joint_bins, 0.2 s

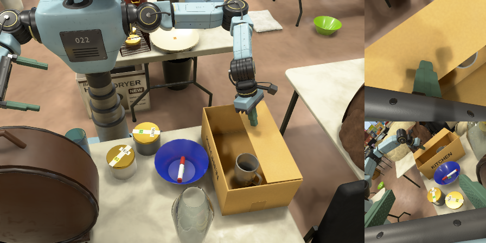R joints 63 30 -23 105 -73 84 2, 421 -71 452, -1 92 -39, 91 -15 -39, 110. L joints 37 91 -42 105 -110 74 62, 400 568 192, 28 26 -92, 68 -73 1, 0. Torso joints 228. Camera 1060 217 967, -67 10 -74, 14 99 0

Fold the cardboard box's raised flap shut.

128 128 128 128 128 128 128 255 127 127 127 128 127 126 129 0 128
